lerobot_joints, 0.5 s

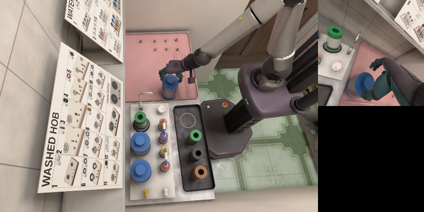R joints 37 24 29 122 -95 15 96, 502 -91 998, 0 0 -100, 94 -33 0, 73, tips 15 3 124, 23 91 125, 6 91 125, -10 40 66, -21 39 60. Torso joints 747. Base. Camera 665 402 1881, -8 -37 -92, -99 14 3
{"j1.pos": 36.6, "j2.pos": 24.0, "j3.pos": 28.6, "j4.pos": 122.2, "j5.pos": -95.2, "j6.pos": 14.6, "j7.pos": 95.9, "grip.pos": 76, "thumb_x.pos": 14.8, "thumb_y.pos": 2.8, "thumb_z.pos": 124.3, "index_x.pos": 23.3, "index_y.pos": 91.0, "index_z.pos": 125.1, "middle_x.pos": 6.3, "middle_y.pos": 90.9, "middle_z.pos": 125.0, "ring_x.pos": -9.5, "ring_y.pos": 40.4, "ring_z.pos": 65.9, "little_x.pos": -21.5, "little_y.pos": 39.0, "little_z.pos": 59.7, "t1.pos": 747.0, "forward.pos": 0.0, "left.pos": 0.0, "turn_left.pos": 0.0}

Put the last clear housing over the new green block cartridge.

{"j1.pos": 41.6, "j2.pos": 25.6, "j3.pos": 27.5, "j4.pos": 122.2, "j5.pos": -105.6, "j6.pos": 8.8, "j7.pos": 97.7, "grip.pos": 76, "thumb_x.pos": 14.9, "thumb_y.pos": 2.9, "thumb_z.pos": 124.4, "index_x.pos": 23.3, "index_y.pos": 91.1, "index_z.pos": 125.9, "middle_x.pos": 6.3, "middle_y.pos": 91.7, "middle_z.pos": 125.9, "ring_x.pos": -9.7, "ring_y.pos": 40.4, "ring_z.pos": 65.5, "little_x.pos": -21.3, "little_y.pos": 39.0, "little_z.pos": 59.7, "t1.pos": 747.0, "forward.pos": -0.1, "left.pos": 0.0, "turn_left.pos": 0.0}
